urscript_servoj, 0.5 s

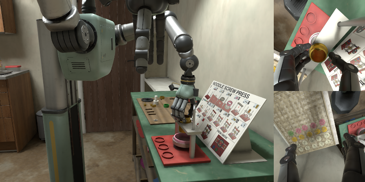R joints 5 139 -11 102 -73 47 13, 376 -546 440, 0 0 -100, 0 100 0, 126, tips 0 -75 145, 23 74 147, 0 74 147, -23 74 147. L joints 107 -4 -119 86 -60 20 47, 496 -67 160, -3 -1 -100, 69 72 -2, 56, tips 0 35 145, 23 -32 146, 0 -39 147, -23 -32 146. Torso joints 746. Base. Camera 418 -942 469, -15 96 -22, 99 15 -1
servoj([0.0786, 2.4272, -0.1835, 1.7816, -1.2767, 0.8146, 0.2192]) # right
rq_move(0) # right
set_thumb([0.000, -0.075, 0.145]) # right
set_index([0.023, 0.074, 0.147]) # right
set_middle([0.000, 0.074, 0.147]) # right
set_ring([-0.023, 0.074, 0.147]) # right
servoj([1.8677, -0.0697, -2.0744, 1.5095, -1.0546, 0.3483, 0.8284]) # left
rq_move(141) # left
set_thumb([0.000, 0.035, 0.145]) # left
set_index([0.023, -0.032, 0.146]) # left
set_middle([0.000, -0.039, 0.147]) # left
set_ring([-0.023, -0.032, 0.146]) # left
set_torso([0.746])
set_base([0.000, 0.000, 0.0000])

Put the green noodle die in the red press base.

servoj([0.0804, 2.4274, -0.1840, 1.7828, -1.2771, 0.8144, 0.2193]) # right
servoj([1.8983, -0.0590, -2.0524, 1.5217, -1.0757, 0.3719, 0.8285]) # left
rq_move(145) # left
set_thumb([0.000, 0.036, 0.145]) # left
set_index([0.023, -0.034, 0.146]) # left
set_middle([0.000, -0.035, 0.147]) # left
set_ring([-0.023, -0.034, 0.147]) # left
set_base([0.000, 0.000, 0.0004])
